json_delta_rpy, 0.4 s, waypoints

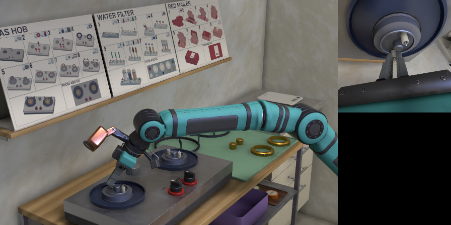R 817 774 129, 47 27 -84, -51 86 -1, 10. Camera -75 1906 831, 49 -81 -31, -86 -51 0

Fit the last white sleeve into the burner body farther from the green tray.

{"arm": {"position": {"x": 0.2, "y": -0.3, "z": -4.4}, "grip": 0.00}}
